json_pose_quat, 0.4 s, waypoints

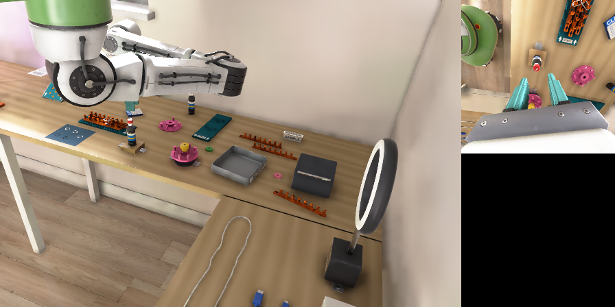R 615 257 173, 0 0 -100, 76 65 0, 40. Base. Camera 7 -635 684, 66 51 -55, 64 -76 7
{"arm": {"position": [0.615, 0.257, 0.173], "rotation": [0.002, 0.418, 0.908, 0.000], "gripper": 0.040}, "base": [0.000, 0.000, 0.000]}

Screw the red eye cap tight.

{"arm": {"position": [0.644, 0.228, 0.201], "rotation": [0.001, 0.418, 0.908, -0.001]}}
